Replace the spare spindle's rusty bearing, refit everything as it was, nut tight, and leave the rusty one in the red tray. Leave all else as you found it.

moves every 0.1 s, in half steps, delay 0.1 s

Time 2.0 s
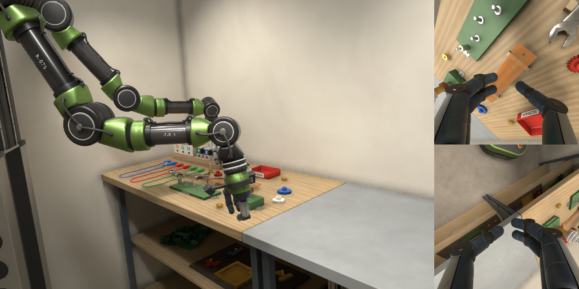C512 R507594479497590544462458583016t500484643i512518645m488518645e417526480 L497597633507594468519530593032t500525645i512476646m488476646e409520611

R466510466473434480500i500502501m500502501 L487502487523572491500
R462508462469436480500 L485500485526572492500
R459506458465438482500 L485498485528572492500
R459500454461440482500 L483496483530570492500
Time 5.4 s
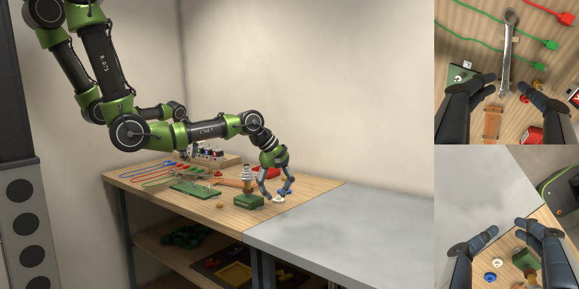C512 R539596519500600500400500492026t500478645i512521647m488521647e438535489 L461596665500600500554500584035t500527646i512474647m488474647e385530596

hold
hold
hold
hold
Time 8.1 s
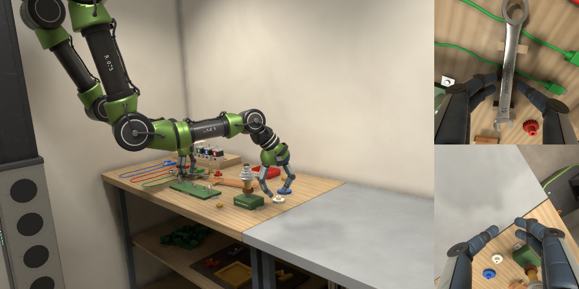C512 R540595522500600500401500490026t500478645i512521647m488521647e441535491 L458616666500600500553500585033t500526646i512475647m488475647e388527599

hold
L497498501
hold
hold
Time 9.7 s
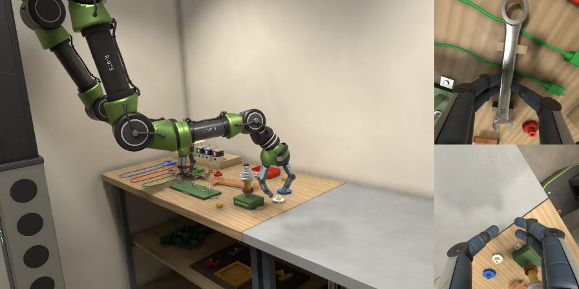C512 R540595522500600500401500490026t500478645i512521647m488521647e441535491 L459616666500600500553500585013t500514644i512484646m488483646e388527599

Lt500469480m500531484
hold
hold
L498480499
L499460497
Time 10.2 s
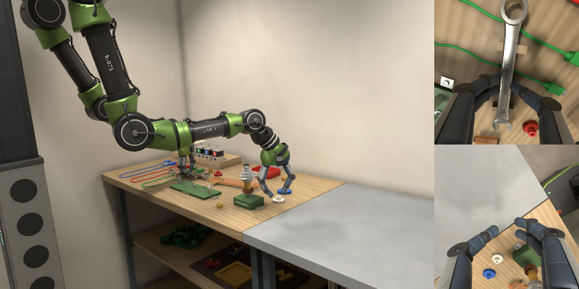C512 R540595522500600500401500490026t500478645i512521647m488521647e441535491 L458616666500600500553500585012t500514643i512484646m488483646e388527599

L501442489
L505434476
L515440449497500501500
L523452422497502501500
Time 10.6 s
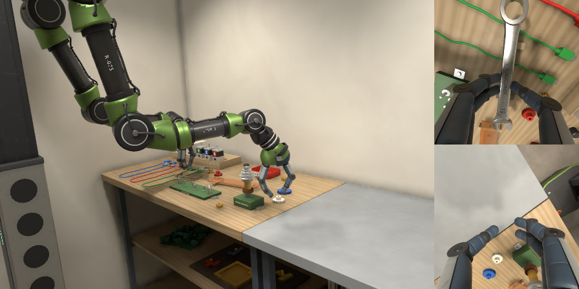C512 R540595522500600500401500490026t500478645i512521647m488521647e441535491 L459606664500600500553500585012t500514643i512484646m488483646e385529596

L531460400496502503500
L534464388496502503500
L537462383496502503500
L535464382t500469481i500531483
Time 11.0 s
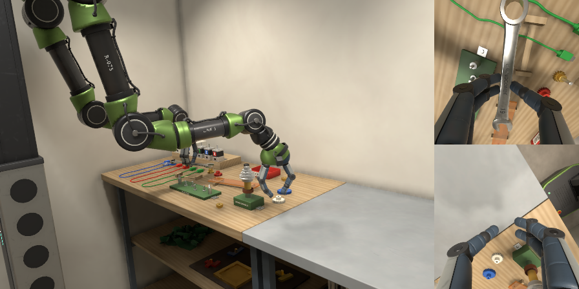C512 R540595522500600500401500490026t500478645i512521647m488521647e441535491 L465599646499600499554502584012t500514643i512484646m488483646e383531589

L537464383495502502500
L534466384
L535464382495504502500
L535464382
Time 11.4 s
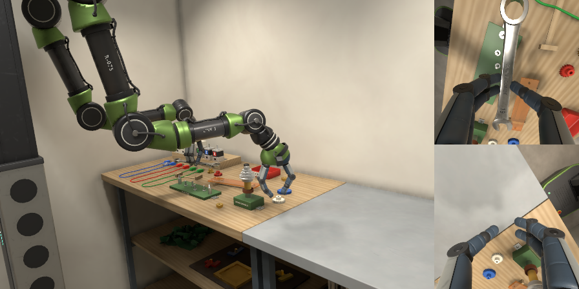C512 R540595522500600500401500490026t500478645i512521647m488521647e441535491 L472593625498600497554504584012t500514643i512484646m488483646e383532583

L537462383496504503500
L536464384
L534464390495502502500
L530468397
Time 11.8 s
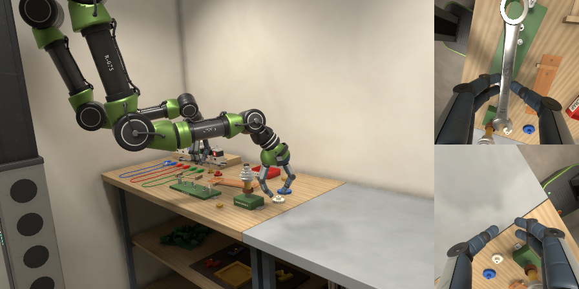C512 R540595522500600500401500490026t500478645i512521647m488521647e441535491 L479587604496600495556506583012t500514643i512484646m488483646e386532578

L525474419t500470482
L515482443497502501500
L507490470
hold
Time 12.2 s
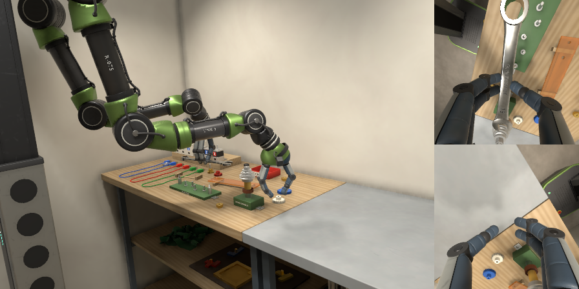C512 R540595521500600500401500490026t500478645i512521647m488521647e441535491 L484583590495600494557508582012t500514643i512484646m488484646e390531575

hold
hold
hold
hold
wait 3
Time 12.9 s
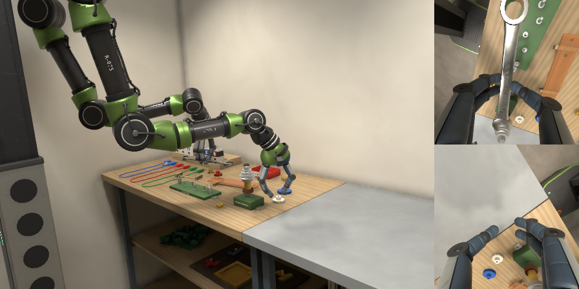C512 R540595521500600500401500490026t500478645i512521647m488521647e441535491 L484583589495600493557509582012t500514643i512484646m488484646e390530575

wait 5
L505502489t500470483i500532482m500532483
L518506475498498499500
L528510464496498498500
L531512462
L528508469
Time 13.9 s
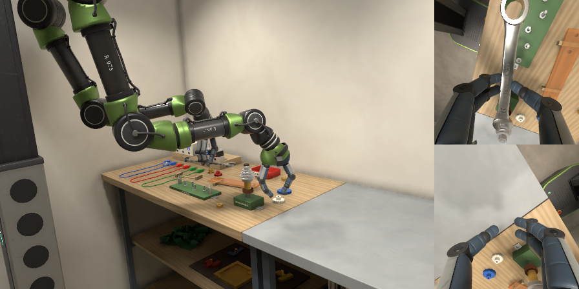C512 R540595522500600500401500490026t500478645i512521647m488521647e441535491 L487584586495600492556509582012t500514644i512484646m488484646e393529574

L521504479499500497500
L519498487
L518498491
L519496493
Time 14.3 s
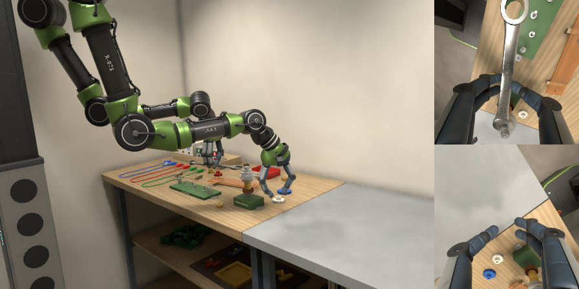C512 R540595521500600500401500490026t500478645i512521647m488521647e441535491 L492586581496600491556509582012t500514644i512485646m488484646e397528573

L519496493
L519498493
L519498491
L517498492
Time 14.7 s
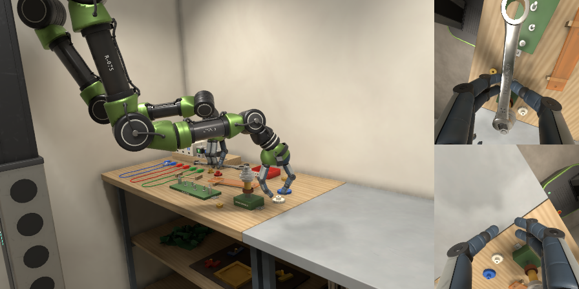C512 R540595521500600500401500490026t500478645i512521647m488521647e441535491 L496586580497600491556509582012t500514644i512485646m488484646e401526572

L513496495
L508496497
hold
hold
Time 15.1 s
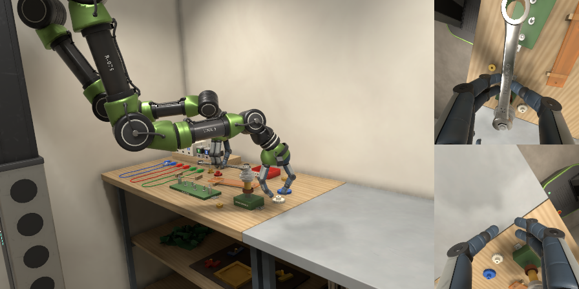C512 R540595521500600500401500490026t500478645i512521647m488521647e441535491 L499586579497600491556509582012t500514644i512485646m488484646e405524572

hold
L494498495500492500500
L488498488500482500500
L485498480500472500500
L482498472500466500500
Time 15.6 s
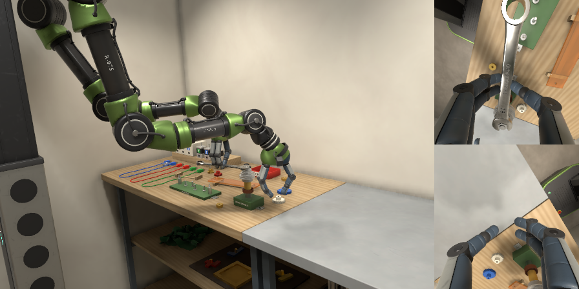C512 R540595521500600500401500490026t500478645i512521647m488521647e441535491 L499586578497600491553509585012t500514644i512485646m488484646e405524571

L482496467500462500500
L483496466500460500500
L486496465500460500500
L487498465500460500500
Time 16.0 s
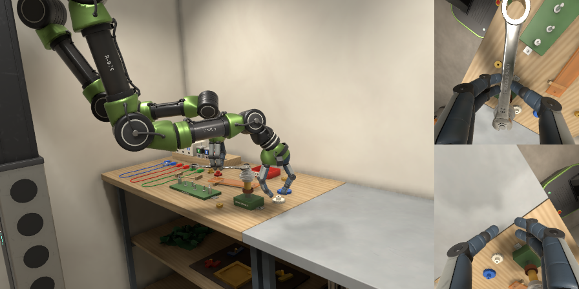C512 R540595522500600500401500490026t500478645i512521647m488521647e441535491 L496586573499600491533509594012t500514644i512485646m488484646e405524569

L490498464498460499500
L492498465498458499500t500470484
L495496464500460500500
L496496465499460502500
